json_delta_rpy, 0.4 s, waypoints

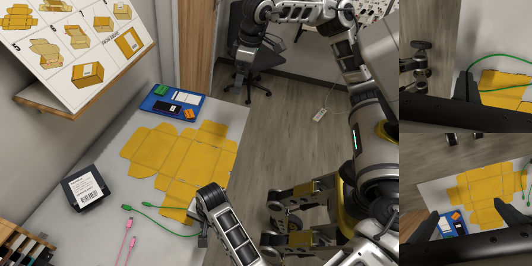R 471 -74 368, 0 0 -100, 0 100 0, 110. L 445 290 51, 0 0 -100, 100 -6 0, 2. Base. Camera 410 526 770, 20 -63 -75, -94 -35 5

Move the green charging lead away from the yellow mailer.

{"right": {"position": {"x": 0.0, "y": 0.2, "z": 0.1}}, "left": {"position": {"x": 16.3, "y": 62.8, "z": 23.7}, "rotation": {"roll": 0.1, "pitch": 0.1, "yaw": -17.0}, "grip": 0.00}}
